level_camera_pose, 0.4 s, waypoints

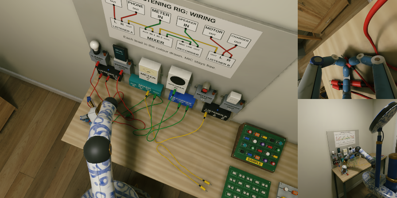R -305 1276 389, -55 83 -6, 82 56 9, 10, tips 0 -12 129, 12 5 130, -12 5 130. Base. Camera 1282, 1 93 38, 100 -1 0
R424819347445583494582556509010t500500500i500500500m500500500 B500500500

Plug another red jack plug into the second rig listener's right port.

R424819347444583494582556510000t500504498i487495492m513496491
